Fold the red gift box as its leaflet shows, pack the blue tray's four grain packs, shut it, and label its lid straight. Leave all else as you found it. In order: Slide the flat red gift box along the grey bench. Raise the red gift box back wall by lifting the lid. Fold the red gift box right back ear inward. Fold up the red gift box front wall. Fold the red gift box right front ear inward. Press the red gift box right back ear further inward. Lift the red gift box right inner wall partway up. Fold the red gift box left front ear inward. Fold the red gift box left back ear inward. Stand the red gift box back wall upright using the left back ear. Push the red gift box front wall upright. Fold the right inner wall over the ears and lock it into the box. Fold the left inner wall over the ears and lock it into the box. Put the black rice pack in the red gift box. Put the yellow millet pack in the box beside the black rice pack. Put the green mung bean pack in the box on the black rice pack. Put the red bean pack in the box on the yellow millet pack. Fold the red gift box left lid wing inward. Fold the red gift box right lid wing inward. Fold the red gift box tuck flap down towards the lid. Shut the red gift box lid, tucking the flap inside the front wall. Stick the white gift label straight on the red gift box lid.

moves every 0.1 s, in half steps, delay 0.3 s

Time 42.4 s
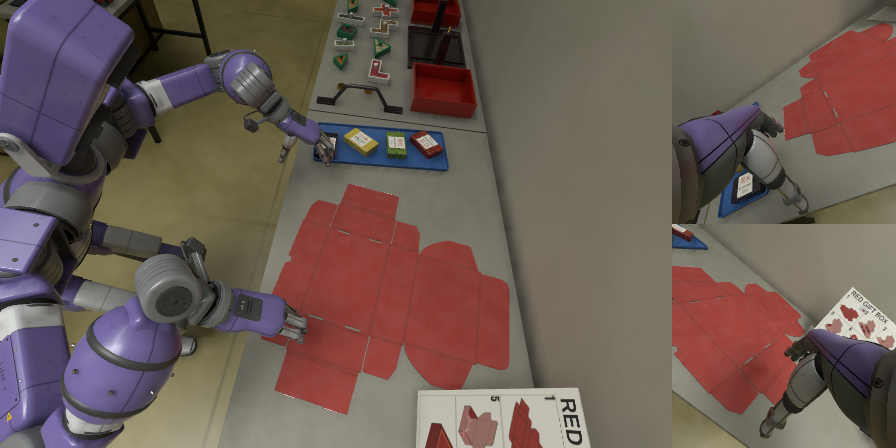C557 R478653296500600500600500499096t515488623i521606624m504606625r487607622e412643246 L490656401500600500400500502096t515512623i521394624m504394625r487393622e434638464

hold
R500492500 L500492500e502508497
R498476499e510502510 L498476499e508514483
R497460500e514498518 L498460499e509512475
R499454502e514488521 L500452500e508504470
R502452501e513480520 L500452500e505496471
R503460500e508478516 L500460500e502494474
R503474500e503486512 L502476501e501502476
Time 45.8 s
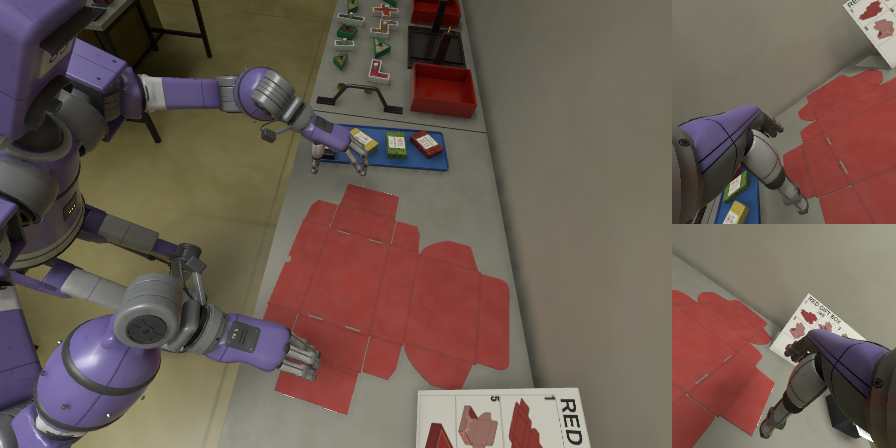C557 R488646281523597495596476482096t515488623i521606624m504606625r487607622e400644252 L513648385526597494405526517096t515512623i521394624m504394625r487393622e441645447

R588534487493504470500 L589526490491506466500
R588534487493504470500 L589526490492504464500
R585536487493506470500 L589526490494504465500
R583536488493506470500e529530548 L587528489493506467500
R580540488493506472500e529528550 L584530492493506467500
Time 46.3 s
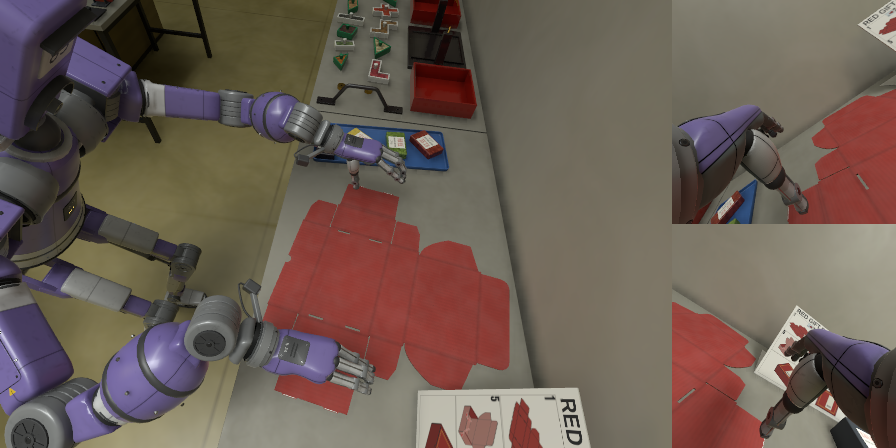C557 R511654277547588488585452480096t515488623i521606624m504606625r487607622e405654259 L537653382551585486417553519096t515512623i521394624m504394625r488393622e441653442

R560546491494504478500e525528547 L573534493493504470500
R539552495495502486500 L559540492494502475500
R518546496499502492500 L536550492497502485500
R506538499 L516554495
R500522500 L504538501500500497500
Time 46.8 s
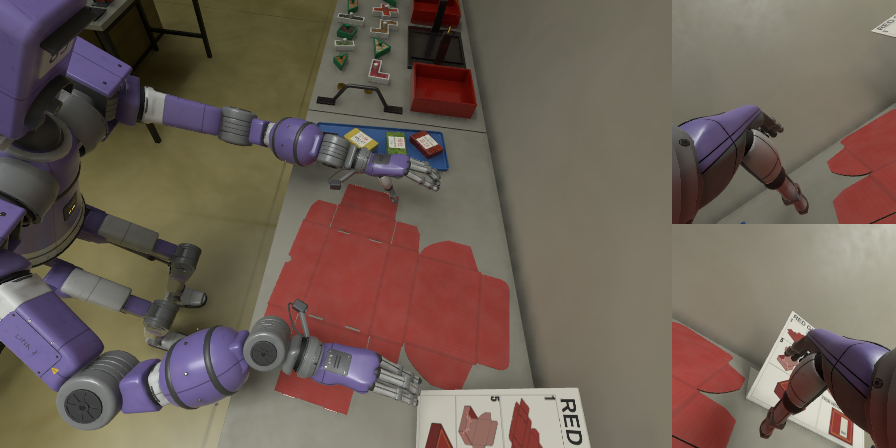C557 R532663274565573481571432480096t515488623i521606624m504606625r487607622e412661271 L560660380572566479437575518096t515512623i521394624m504394625r487393622e444656428

hold
hold
hold
R500502500
R500506500 L501504498
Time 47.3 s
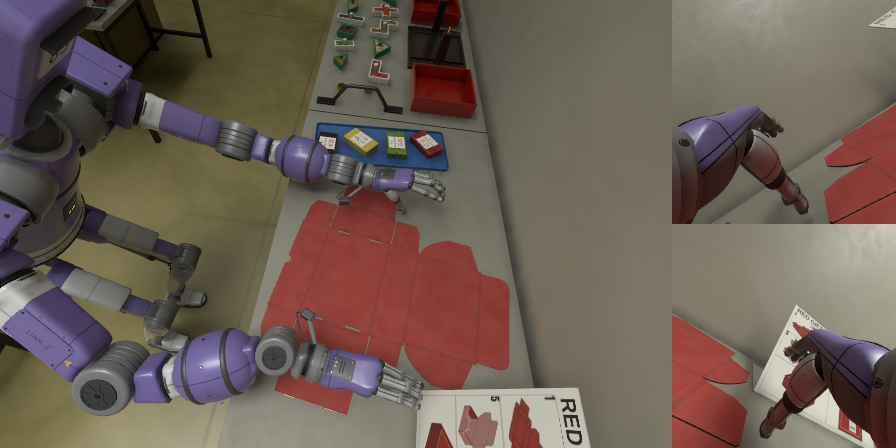C557 R535671274568571480568429479096t515488623i521606624m504606625r487607622e412665275 L565669379577560477443580517096t515512623i521394624m504394625r487393622e444658418

R500508500 L501508498
R500510500 L500510500
R500510500 L499512502
R500510500 L500510500
R500508500 L500510500
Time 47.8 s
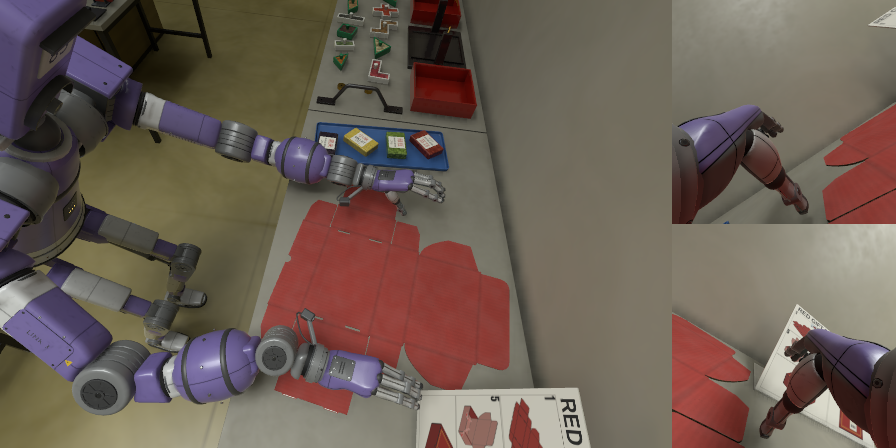C557 R535672274568571480568430479096t515488623i521606624m504606625r487607622e412666276 L565670379577560477443580517096t515512623i521394624m504394625r487393622e444658417

R500510500 L500510500
R500510500 L500512500
R498510499 L501510498
R500500500 L500500500
hold
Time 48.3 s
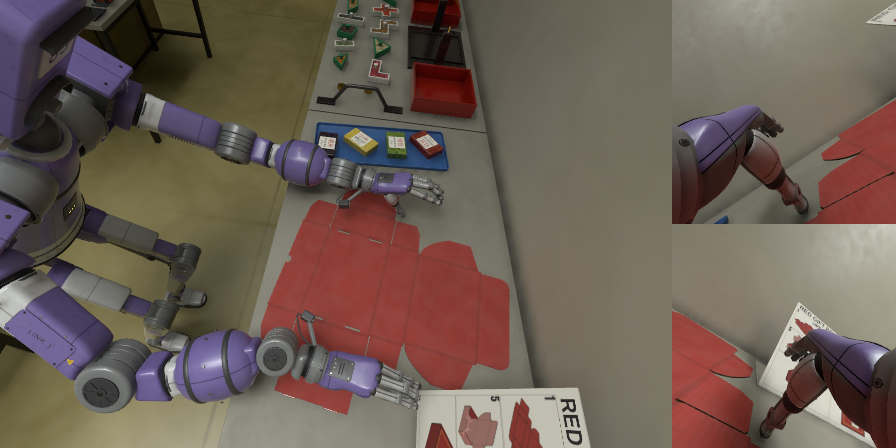C557 R535674274568571480568429479096t515488623i521606624m504606625r487607622e412667277 L565673379577560477443580517096t515512623i521394624m504394625r487393622e444659416

hold
hold
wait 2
R491500511 L488500496
R481498521497500500500 L472500494
R471498525497498500500 L454498505500498500500
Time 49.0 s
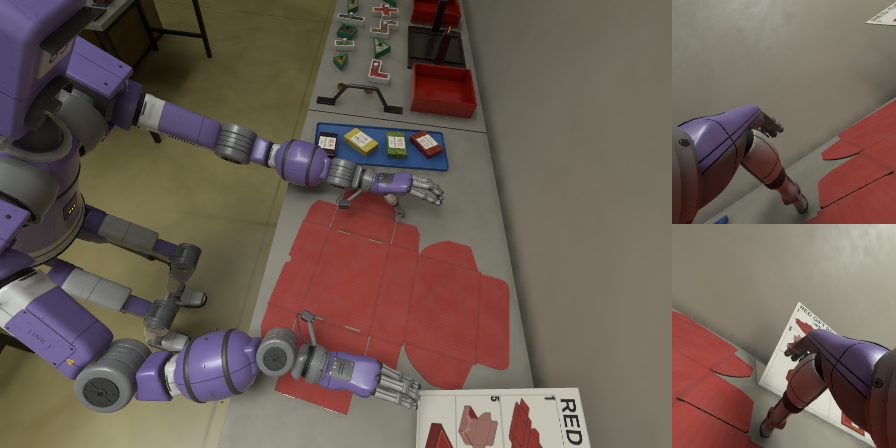C557 R535674274568571480568430479096t515488623i521606624m504606625r487607622e412667277 L565673379577560477442580517096t515512623i521394624m504394625r487393622e444659416

R465498523500496500500 L442498516500494500500
R459500524500494500500 L433500524500492500500
R457500523500492500500 L434500527500494500500
R456502522500492500500 L430500529500494500500
R455500523500492500500 L428500531500492500500
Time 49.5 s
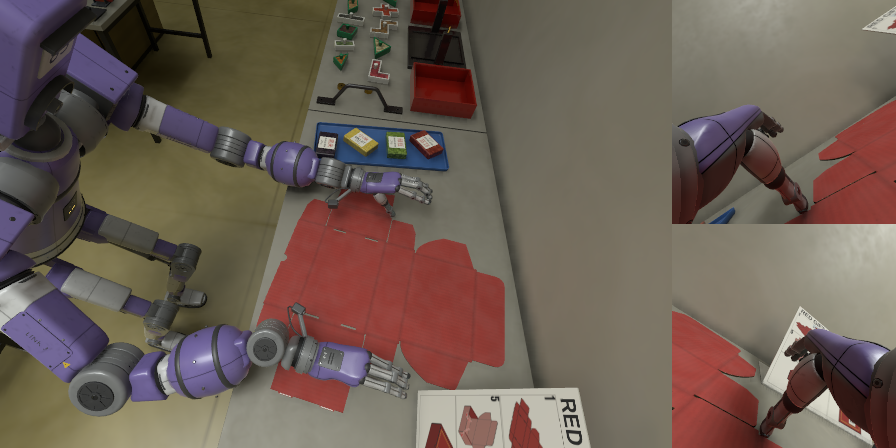C557 R529674278568571480568429481096t515489623i521606624m504606625r487607622e408670275 L556673380577560478442580516096t515511623i521394624m504394625r487393622e436669422

R455500526500492500500e465504476 L428500528500492500500
R457500523500492500500 L432500526500494500500
R461502521500494500500 L436500524500494500500t500502499
R465502519502494501500 L446500521500494500500
R472502516 L455500519500494500500e461516518
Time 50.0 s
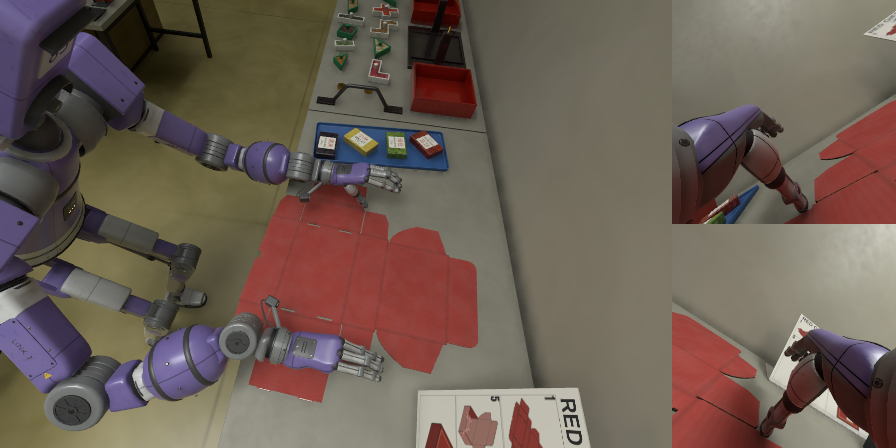C557 R518674285569571485569429486096t515489623i521606624m504606625r487607622e398673270 L538673387578560484441580512096t515511623i521394624m504394625r487393622e421683430

R473500515500496500500 L457502517
R473500515500496500500t501498499 L458502516500496500500
R475500513500494500500 L459502517500496500500
R479500511 L466500512500496500500t500503499
R486498509500498500500 L476498512
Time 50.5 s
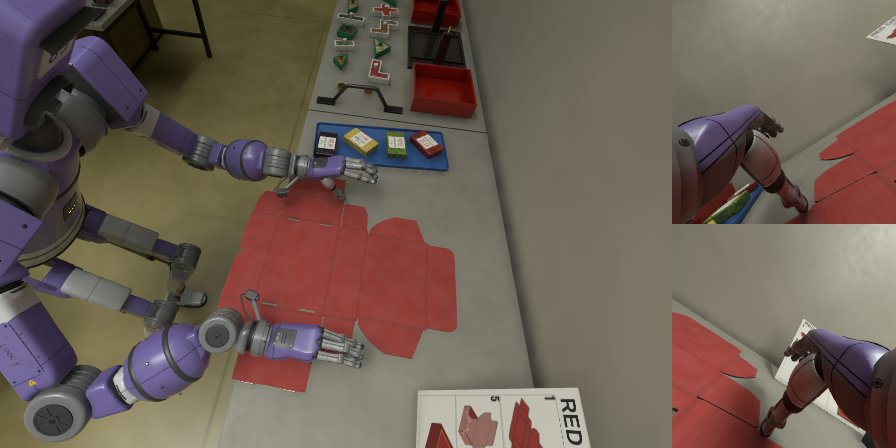C557 R509674290570571488570429489096t515489623i521606624m504606625r487607622e391674266 L523673393579560487441580509096t515511623i521394624m504394625r487393622e409688436

R496486502 L491486508t500503499
R505470494502500501500t500501501i500498501m500498500r500498500 L504472505502500501500i500501500m500501500r500501500
R506466492509502504500t500502501 L501468498505508504500i500499500m500499500r500500501
R505474494520504507500t500505502m500498500r500498500 L491474496507518508500t500499501i500499500m500499500r500499500
R501482498528506509500t500506502i500498501r500496500 L476486492509526512500
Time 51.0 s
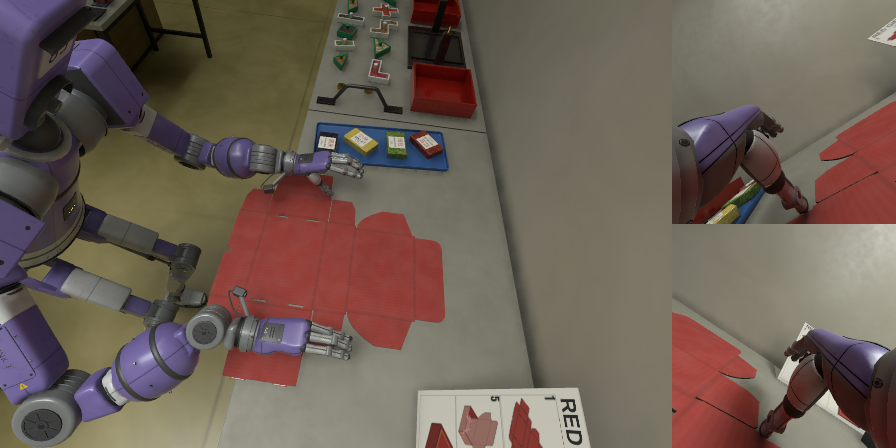C557 R504673292570571490570429491096t515487622i521606624m504606625r487607622e388674264 L516672397579560489440580508096t515513622i521394624m504394625r487393622e403690438

R499490502534508511500t500511502i500495501m500498500r500495500e511492499 L468494486511532516500
R495494504536508512500t500503500i500495500m500495500 L463500482512536517500m500501500
R494494501535508514500t500506501m500497500 L463500482512536517500r500501500
R496492499536508515500t500518502i500494501m500494501 L463500482512534517500
R497492500537510514500t500497499i500504498m500499500 L463500482512534517500
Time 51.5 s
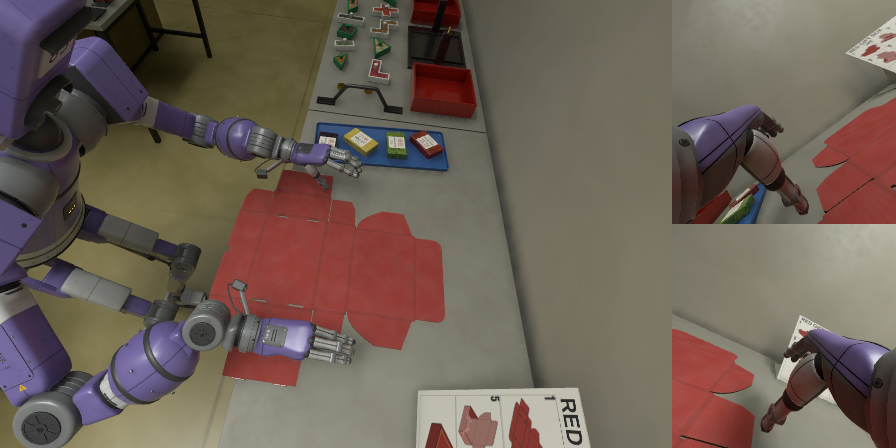C557 R505667292565576502574438475092t515495625i521601626m504604625r488601622e392671263 L512667394571567481437574524096t515512623i521395624m504393625r487393622e408679454

R498494499536510512500i500507498 L463500482511534516500
R497494498535508514500 L465500483511536516500
R497492498535508514500 L465500483511536519500
R498490496536508512500 L465500483512534517500
R498492496536508512500 L466500482512534517500
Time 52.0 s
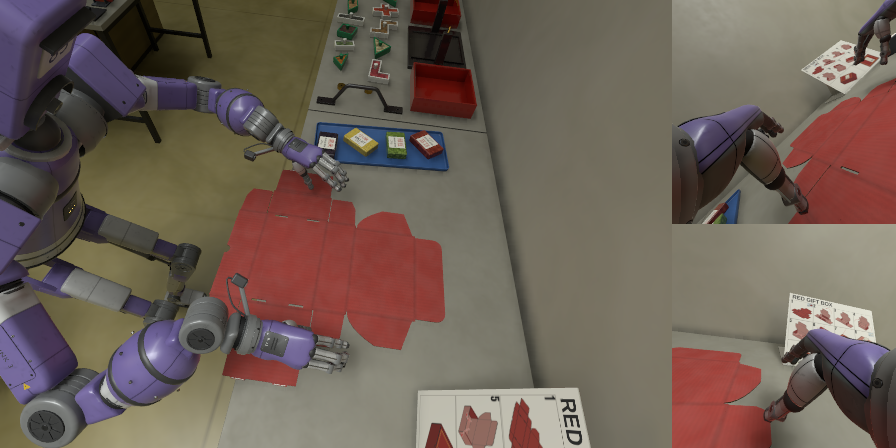C557 R503666292556580523578460451082t515499625i521593628m504599625r488600622e395670265 L501667389553579470438560551096t515512623i521395625m504394625r488394622e412660470

R498492496536508512500 L466500479512534517500
R499492494535508514500 L466500479511534516500
R500490493535510514500 L465500480511534516500
R500490493537510514500e512492501 L469500481509530514500
R499492492536508512500 L480500487507520510500
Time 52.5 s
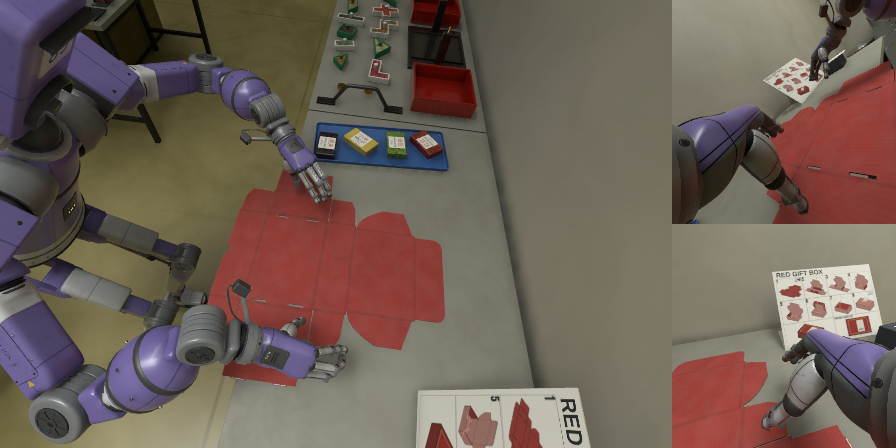C557 R502663293549575545577488437087t515495624i521595627m504599625r488600622e398670266 L491668384530590467450544575096t515512623i521395625m504394625r488394622e417647473

R499492489535508514500 L489500494504510505500
R500492493533508513500
R501494496520506507500 L500500500
R500498497506502502500
hold
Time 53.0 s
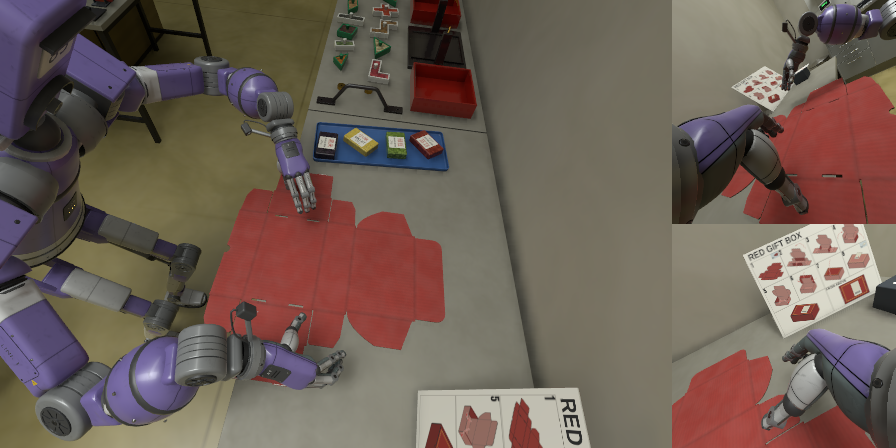C557 R502661291544562564571519432087t515495624i521595627m504599625r488600622e400668267 L484668381514594469464534587096t515512623i521395625m504394625r488394622e422646470

hold
B499500500
B490499501
B476498502
L494496501500500500500 B463496504
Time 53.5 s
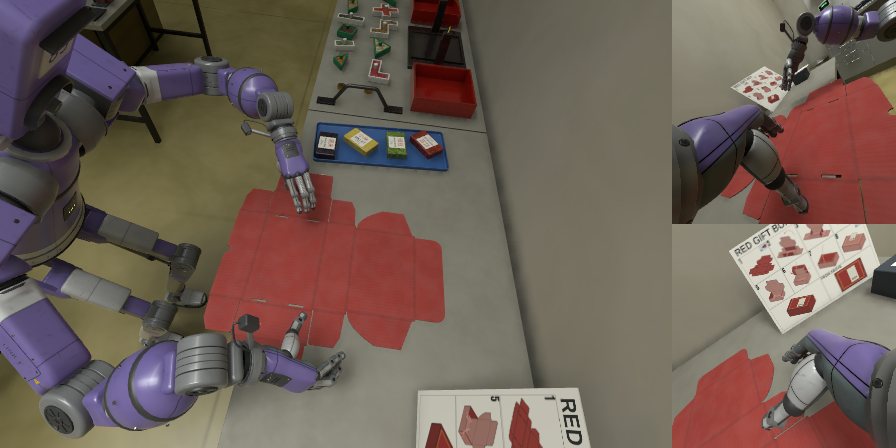C557 R502660291544558569569528433087t515495624i521595627m504599625r488600622e401668267 L484668381513594469464534587096t515512623i521395625m504394625r488394622e422646470

B459496504
B466497503
B483499501
hold
hold
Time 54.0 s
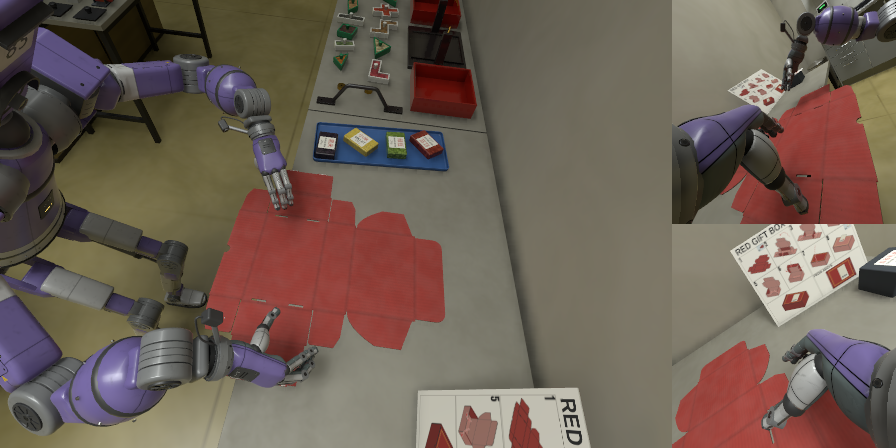C557 R487659293543558569569527433087t515495624i521595627m504599625r488600622e389668268 L468668383514594469463534586096t515512623i521395625m504394625r488394622e408646471

hold
hold
hold
hold
hold
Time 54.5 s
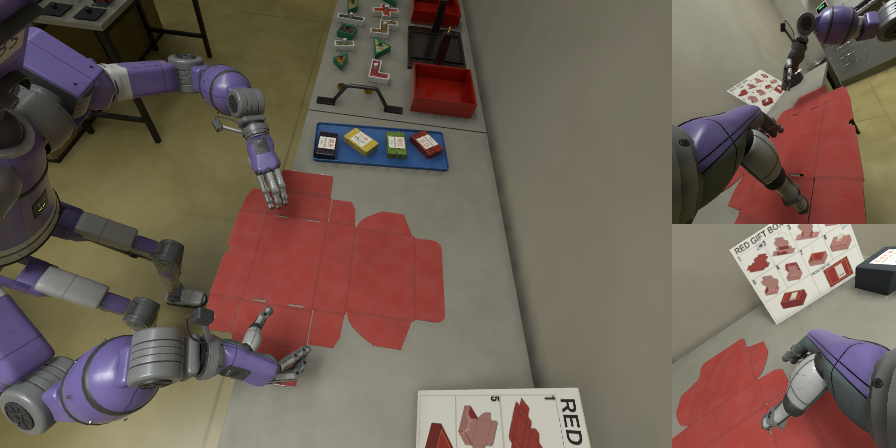C557 R486660293543558569569528433087t515495624i521595627m504599625r488600622e385668269 L467668383513594469463534586096t515512623i521395625m504394625r488394622e403646472

Lt514492502i501493497m500497500r500499500
Lt544466499i502480490m500486498r499493498
Lt558436482i504471482m500477494r498484493
Lt540416462i505468475m500466485r496470483
Lt496417454i504480482m500472484
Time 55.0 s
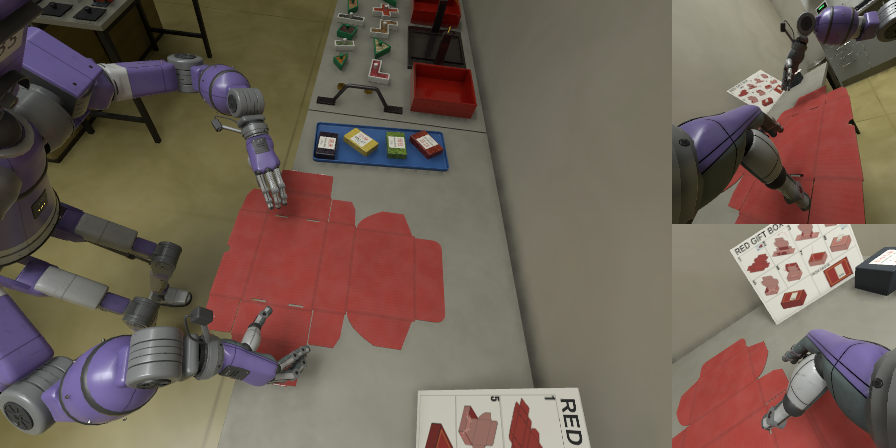C557 R486660293543558569569528433087t515495624i521595627m504599625r488600622e385668269 L467668383513594469463534586096t525507625i521393624m504392625r487393622e403646472

Li502490490r497481484
Lt482477486m501490491
Lt490493496i500496495m501494494r499495494
R503502500 L497502500m500497496
R524510501512496497500 L475524496499508502500
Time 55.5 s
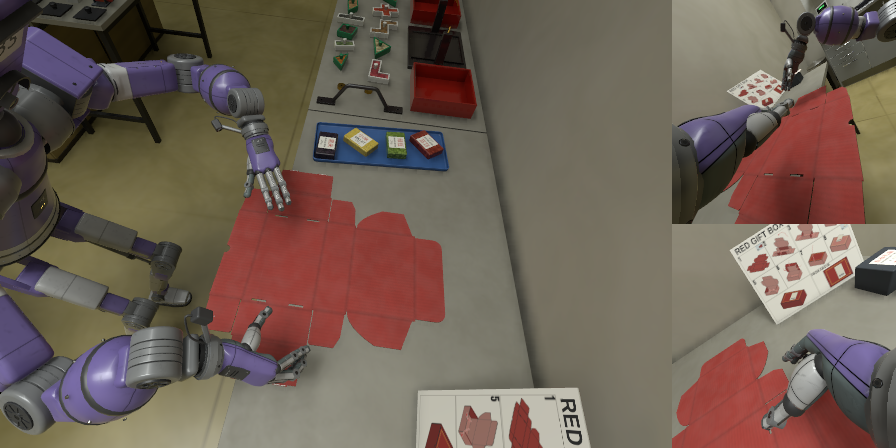C557 R486660293543558569569528433087t515495624i521595627m504599625r488600622e385668269 L467668383513594469463534586029t562400576i526361602m504352607r483358601e403646472

R550522503526490495500 L450548492500516503500m500501500
R566530503534486496500 L437562490501518506500m500501500
R567530501534486496500 L436562489499520504500m500496495
R566530500532488494500 L437562490499520504500
R567532501533488493500 L440564489500518503500
